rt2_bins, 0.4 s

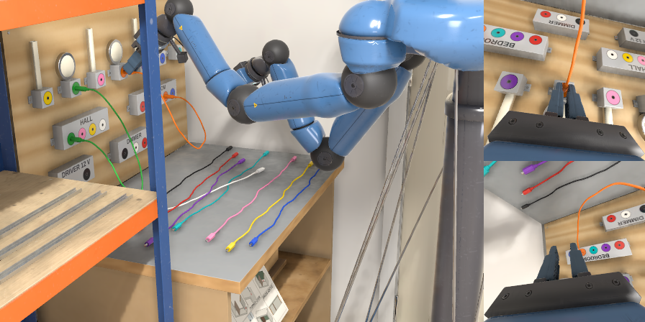R 594 -226 230, 75 -20 -63, 26 97 0, 24. L 782 0 343, 70 0 -71, 1 100 1, 11. Base. Camera -215 1583 690, 37 -87 -32, -92 -39 -2

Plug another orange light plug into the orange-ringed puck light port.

0 128 128 128 128 128 128 190 133 129 127 128 128 128 255 128 128 128
